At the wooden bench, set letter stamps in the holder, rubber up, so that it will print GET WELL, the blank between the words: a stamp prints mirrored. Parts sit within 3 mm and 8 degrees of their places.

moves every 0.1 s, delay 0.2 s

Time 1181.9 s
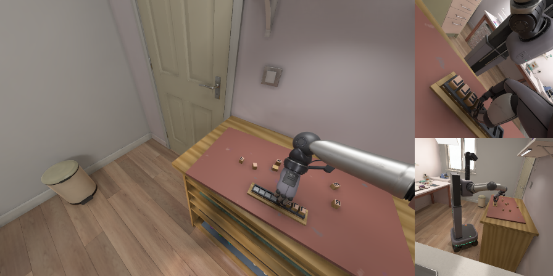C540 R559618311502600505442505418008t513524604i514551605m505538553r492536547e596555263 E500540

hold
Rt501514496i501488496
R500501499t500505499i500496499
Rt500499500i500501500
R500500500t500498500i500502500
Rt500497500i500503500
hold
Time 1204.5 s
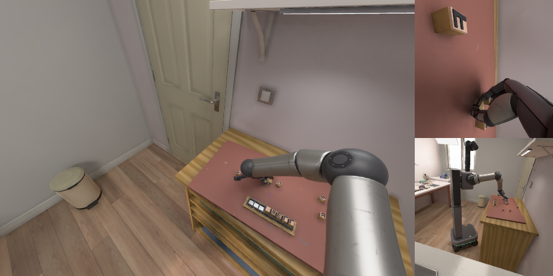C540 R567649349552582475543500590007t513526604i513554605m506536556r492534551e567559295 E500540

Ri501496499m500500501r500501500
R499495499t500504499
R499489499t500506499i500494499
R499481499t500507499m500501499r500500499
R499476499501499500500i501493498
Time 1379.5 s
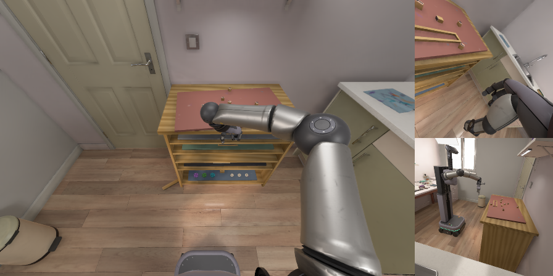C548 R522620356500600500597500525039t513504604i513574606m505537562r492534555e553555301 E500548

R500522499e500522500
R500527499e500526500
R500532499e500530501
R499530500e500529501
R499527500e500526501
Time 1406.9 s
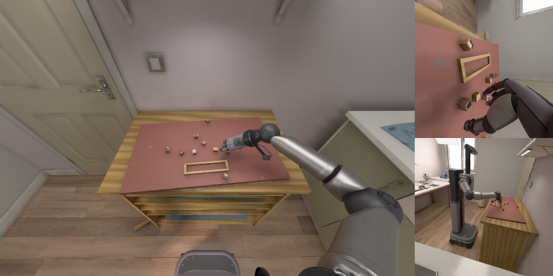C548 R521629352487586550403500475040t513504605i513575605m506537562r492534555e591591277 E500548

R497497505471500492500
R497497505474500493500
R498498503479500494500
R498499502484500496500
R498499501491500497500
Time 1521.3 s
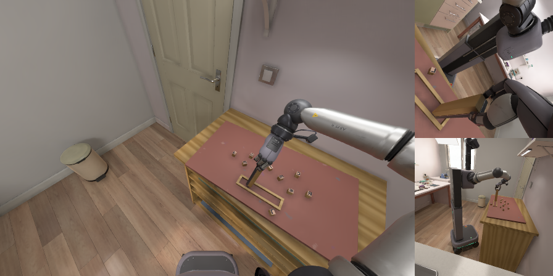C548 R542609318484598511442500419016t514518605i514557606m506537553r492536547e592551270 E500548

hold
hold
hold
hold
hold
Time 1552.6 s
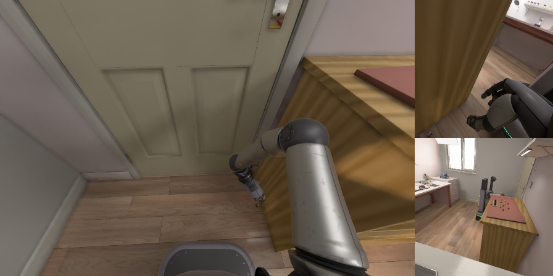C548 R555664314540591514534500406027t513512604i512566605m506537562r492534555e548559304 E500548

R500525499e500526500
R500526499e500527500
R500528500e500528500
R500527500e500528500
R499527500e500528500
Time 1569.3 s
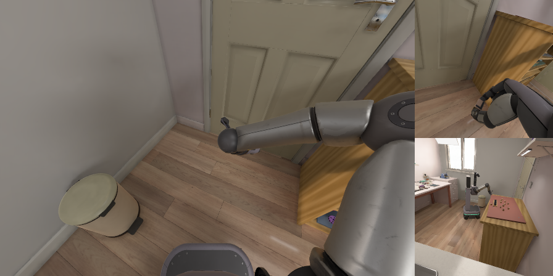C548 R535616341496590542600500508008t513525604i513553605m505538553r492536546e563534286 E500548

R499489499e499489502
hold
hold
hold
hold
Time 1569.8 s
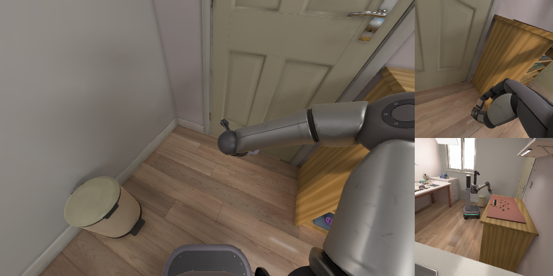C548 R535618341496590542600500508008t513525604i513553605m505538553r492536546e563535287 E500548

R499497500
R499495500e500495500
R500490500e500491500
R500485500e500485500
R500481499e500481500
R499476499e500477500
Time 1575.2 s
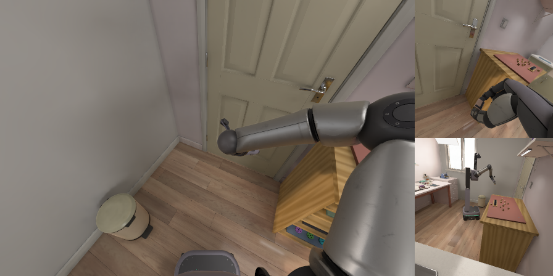C548 R535617341496591542600500508008t514524604i514552605m505538553r492536546e563535286 E500548

B478443509
B477439509
B475437510
B474436510
B475436510
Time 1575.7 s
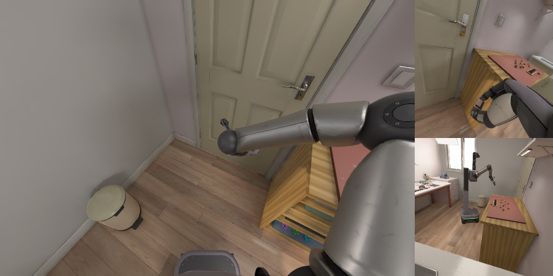C548 R535617341496590542600500508008t514524604i514552605m505538553r492536546e563535287 E500548

B475436510
B475437510
B476440509
B478443509
B480447508
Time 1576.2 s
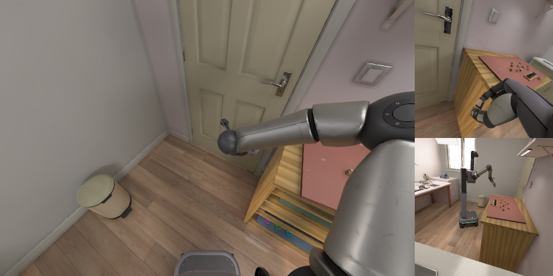C548 R535617341496590542600501508008t514524604i514552605m505538553r492536546e563535287 E500548

B481453508
B483459507
Rt500509498 B486464505
B489471504
B491479504
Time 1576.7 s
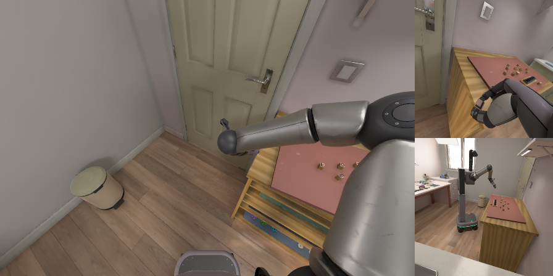C548 R534617341496590542600501508008t514524604i514552605m505538553r492536546e562535287 E500548

B494486502
B497493501
B499495501
B497489503
B494479505
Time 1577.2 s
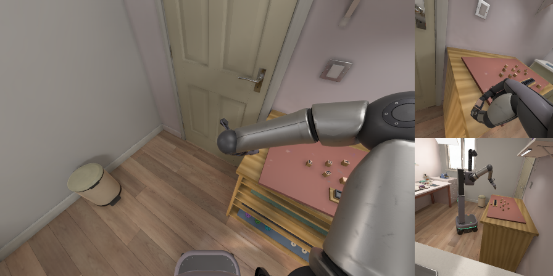C548 R534617341496590543600501508008t513524604i514552605m505538553r492536546e562535287 E500548

B490469507
B488460508
B486452510
B484446512
B482442513
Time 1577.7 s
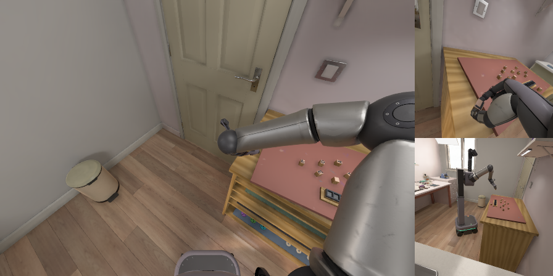C548 R535617341496591542600500508008t513524604i514552605m505538553r492536546e563535287 E500548

B482439513
B482437514
B481436514
B481437514
B483440513
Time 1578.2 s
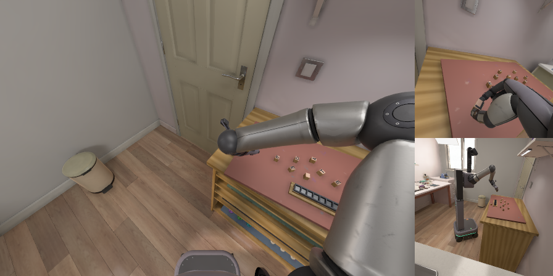C548 R535617341496590542600500508008t513524604i514552605m505538553r492536546e563535287 E500548

B484444512
B485450511
B487457510
B489465508
B492473506
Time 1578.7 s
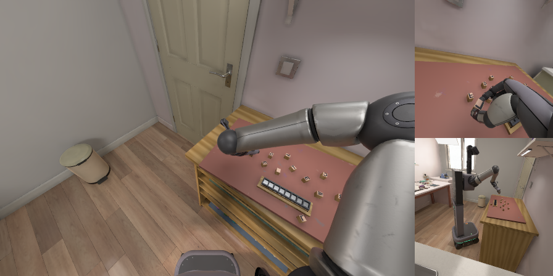C548 R534617341496590542600501508008t513524604i514552605m505538553r492536546e562535287 E500548

B495482504
B498492501
hold
hold
hold
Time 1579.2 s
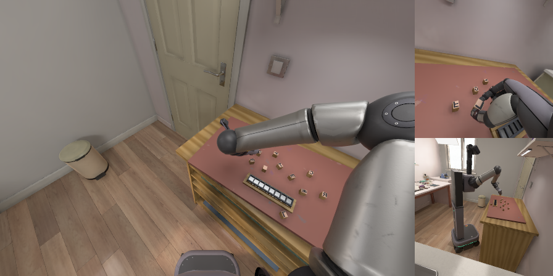C548 R534617341496590543600501508008t513524604i514552605m505538553r492536546e561535287 E500548

hold
R500503498
R497506497
R496511495
R495515494
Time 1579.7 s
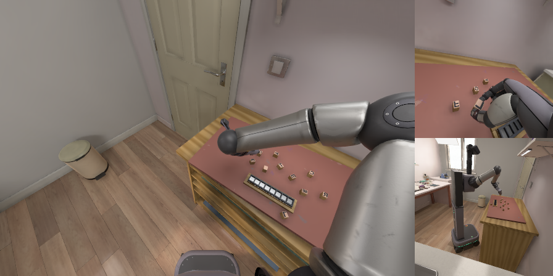C548 R535618341496590542600501508008t513524604i514552605m505538553r492536546e562535287 E500548

R495519493500500499500
R494522492
R494524491
R494524491
R495522492
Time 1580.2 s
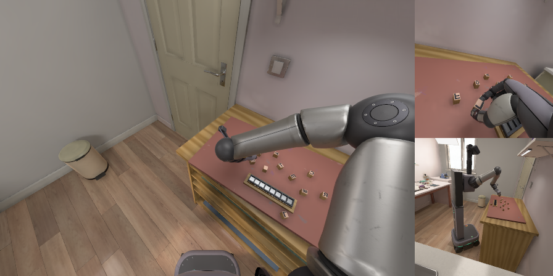C548 R533624339497590542600500508008t513524604i514552605m505538553r492536546e560538290 E500548

R495520493500499499500
R496516494
R496512495
R497508497
R498506498
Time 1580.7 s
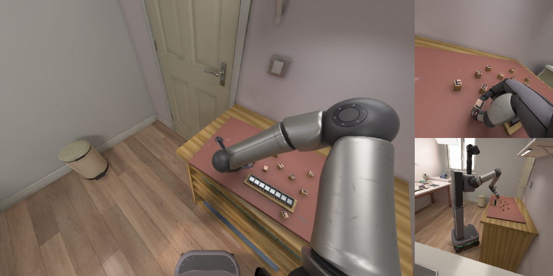C548 R531634336497591542600499509008t513524604i514552605m505538553r492536546e556542295 E500548

R499504499
R500503499
hold
hold
hold
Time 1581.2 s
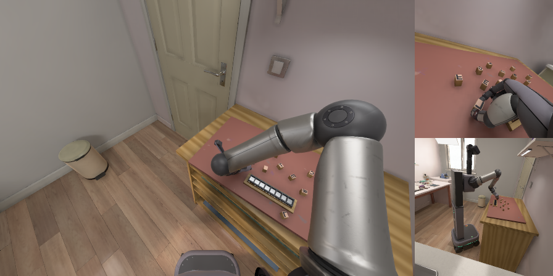C548 R531637335497591542600499509008t513524604i514552605m505538553r492536546e555544296 E500548

hold
hold
R499499499
R498499499
hold
hold
Rt502509498i501491498
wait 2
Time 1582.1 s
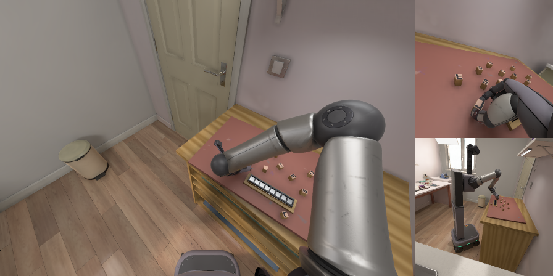C548 R531637335497591542600499509008t513524604i514552605m505538553r492536546e555544296 E500548

Rt500507498i500493498
Rt500502499i500498499
Rt499499500i500501500
Rt500498500i501502500
R499495499t500497500i501503500
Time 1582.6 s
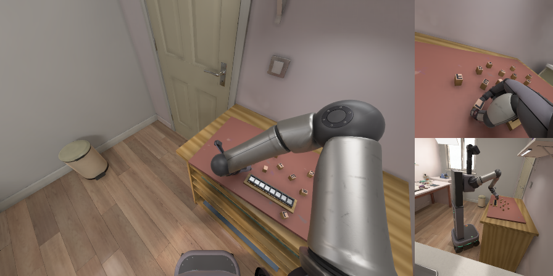C548 R531637335497591542600499509009t514524604i513553605m505538553r492536546e555544296 E500548

R499491499t500496500i500504500
R499486500499500500500t499488500i499513500m500499504r500499504
R499482500497500500500t499483500i499518500m500500505r500498506
R499481500494501500500m500500505r500498507
R500483501491501500500i500509500m500500505
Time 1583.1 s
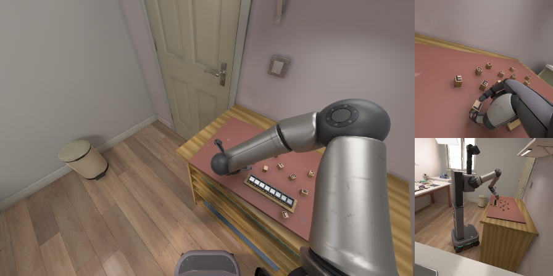C548 R531635335497591542600499509017t514519604i513559605m505537554r492536547e555543295 E500548

R500488501487501499500m500499504r500500503
R500492502485501499500m500499504r500500502
R499496502483502499500
R499498502482502499500m500500501
R499499502482502499500
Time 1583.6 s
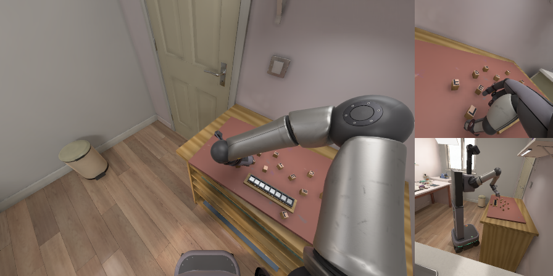C548 R531629335498596529600500508039t513504604i513574605m505536561r492534555e557540293 E500548

R500499502484501499500
R500499501487501500500
R500499501490501500500
hold
hold
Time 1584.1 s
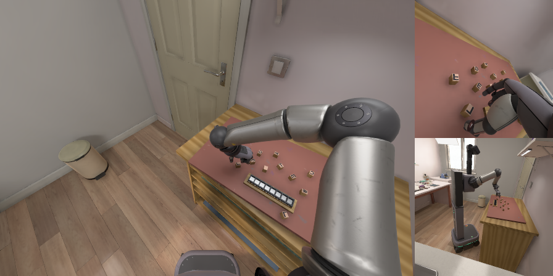C548 R531628335500600505600500505039t513504604i513575605m505536562r492534555e557542294 E500548

hold
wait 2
R499500499
Re499498503
Re498495505
R499500500e497492507
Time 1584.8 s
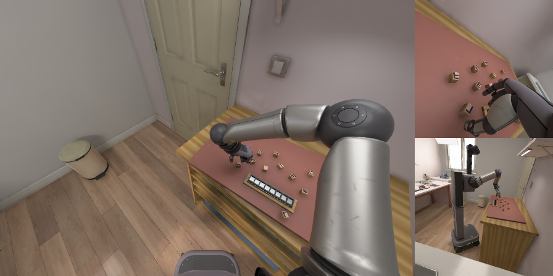C548 R531629335500600500600500505039t513504604i513575605m505536562r492534555e556543295 E500548

Re496491508
Re495490508
Re495490507
R499499499e495491506
Re497493505
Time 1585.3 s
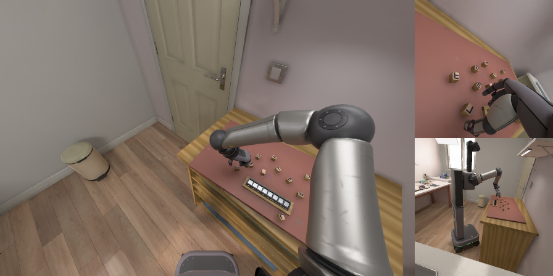C548 R531637335500600500600500505039t513504604i513575605m505536562r492534555e555548297 E500548

hold
hold
hold
hold
R499504500500497499500t500509501i500493500
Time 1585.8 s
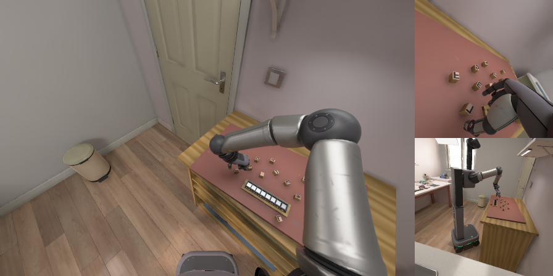C548 R531642335500600500600500505039t513504604i513575605m505536562r492534555e554551299 E500548

R499510500500494499500t500513501i500488500
R499515500500494499500t500512500i500489500
R499516500500495500500t500508500i500488500
R499513500t500508500i500489500
R499509500t500508500i500494500
R499505499t500503500i500496500
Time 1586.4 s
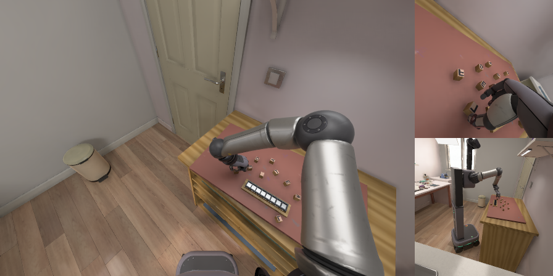C548 R531646335500600500599500511020t513516605i513562606m505536562r492534555e553553300 E500548

hold
Rt500504499i501493499m500500499r500500499
Rt500503500i500499500m500501500r500500501
Rt500504499i500496499m500501500r500501500
Rt499502500i499501500m500500501r500500501
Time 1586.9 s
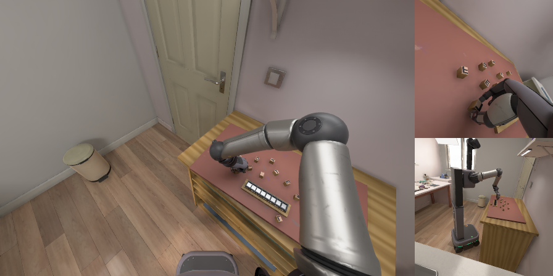C548 R531649335500600500599500512011t513522605i513554606m505536562r492534555e552555301 E500548

hold
Rt500502500i500501500
hold
hold
hold
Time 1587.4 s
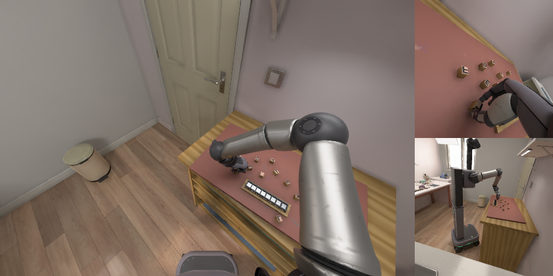C548 R531649335500600500599500512009t512524605i513555606m505537563r492534556e552554301 E500548

hold
Rt500502499i500499499
hold
R499498500i500498499
R499492500
R500484498500499500500t500503499i500497499m500500499r500500499
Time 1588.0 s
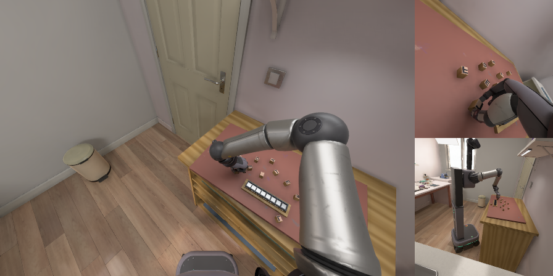C548 R531649335500600500599500512009t513525604i513555605m505537563r492534556e552554301 E500548

R504475494501494501500t501507499i501494499m500500497r500500497
R510470487502487503500
R519471477504475506500m500500497
R527477467505464510500i501494498m500500497r500500498
R533487460504457513500r500500498
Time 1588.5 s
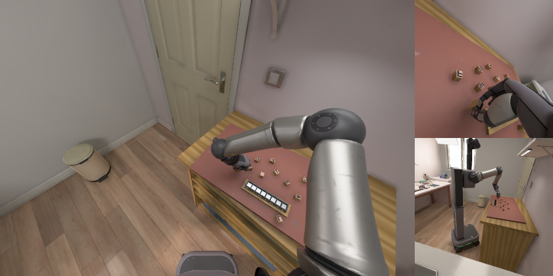C548 R532642334499600501598501518007t513526604i513554605m505537560r492534554e556549298 E500548

R532497458502455514500t500504499i500495499m500500497r500500498
R525503462501460512500r500501498
R517504471500468510500t500506498i500494499m500500498
R508502483500481506500t500505499i501495499
R502501492t500504499i501496499
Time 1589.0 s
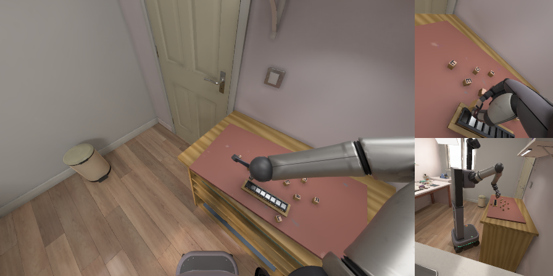C548 R545637320481598500572514568007t513526604i513555605m505537556r492534551e585543274 E500548

Rt500503499i500497499m500500501
Rt500502499i500498499m500500502r500500501
Rm500500503r500500502
Rt500504499i500496499
R499502500t500507499i501494499m499500500r499500500
